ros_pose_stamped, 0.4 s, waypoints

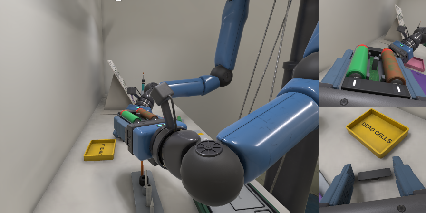R 564 -124 22, 62 54 -57, 66 -75 0, 64. L 585 97 143, 20 -98 0, -98 -20 0, 63. Base. Camera 680 489 277, -35 -91 -24, -93 36 3
right_pose: {position: {x: 0.5642, y: -0.1241, z: 0.0217}, orientation: {x: -0.830, y: -0.311, z: -0.434, w: 0.161}}
right_gripper: {position: 0.0638}
left_pose: {position: {x: 0.5853, y: 0.0971, z: 0.1433}, orientation: {x: 0.547, y: -0.448, z: 0.547, w: 0.448}}
left_gripper: {position: 0.0632}
base: {forward: 0.0000, left: 0.0000, turn_left: 0.000}

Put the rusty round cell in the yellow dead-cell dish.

right_pose: {position: {x: 0.5638, y: -0.1236, z: 0.0315}, orientation: {x: -0.828, y: -0.310, z: -0.438, w: 0.161}}
right_gripper: {position: 0.0639}
left_pose: {position: {x: 0.5854, y: 0.0971, z: 0.1436}, orientation: {x: 0.547, y: -0.448, z: 0.548, w: 0.448}}
left_gripper: {position: 0.0520}
